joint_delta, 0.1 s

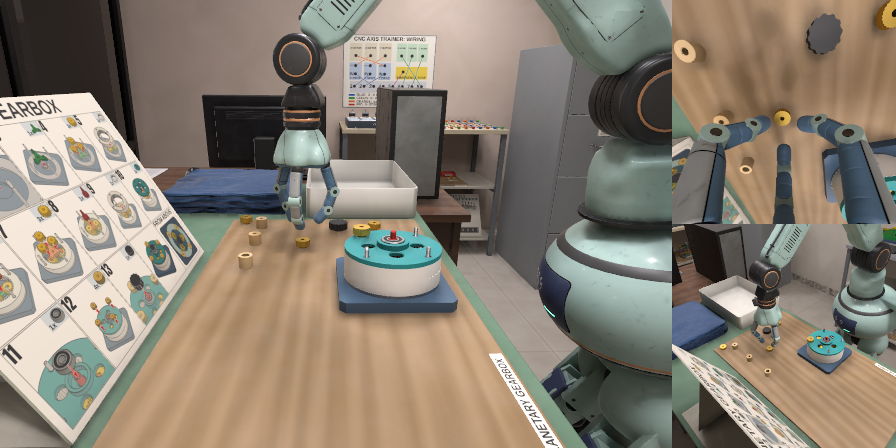R joints -3 27 103 0 42 -148, 474 29 64, -1 0 -100, -87 48 1, 36, tips 0 -26 146, 22 13 146, -22 13 146. Torso joints 270. Base. Camera 286 726 288, 18 -93 -31, -98 -19 1

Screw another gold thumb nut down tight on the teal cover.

R499515500493482412501i501500500m500500500 B500500500
